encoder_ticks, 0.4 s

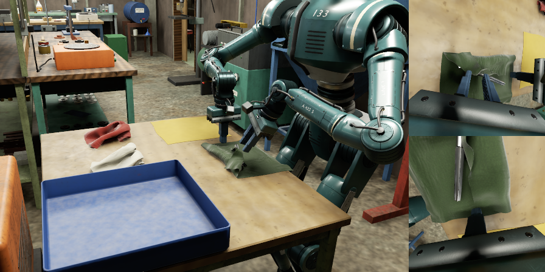R joints 48 40 -80 119 54 -90 -14, 326 -127 24, 0 0 -100, 100 1 0, 0. L joints 34 40 -68 132 33 -77 70, 336 48 74, 32 -37 -87, -21 -93 31, 26. Torso joints 433. Base. Camera 873 958 518, -37 -85 -37, -92 40 2
2598,2505,1141,3403,2668,1026,1886,0,2435,2498,1274,3545,2421,1173,2842,26,433,0,0,2048

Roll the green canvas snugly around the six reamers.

2598,2505,1141,3403,2668,1026,1886,0,2526,2478,1271,3470,2601,1153,2659,26,433,0,0,2048
